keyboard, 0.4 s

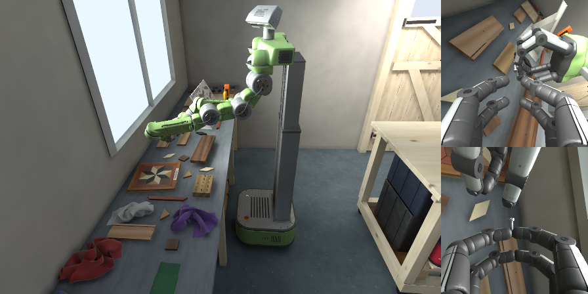R -343 757 1491, -75 63 -21, -66 -72 20, 0, tips 18 -10 130, 18 4 130, -18 5 131, -18 -6 131. L -326 745 1417, 21 54 82, 75 -63 22, 16, tips 18 16 146, 18 -16 147, -18 -15 146, -18 16 146. Base. Camera 1729, -2 51 86, 100 5 0

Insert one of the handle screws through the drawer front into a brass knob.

L> f3 w12 i1 e1
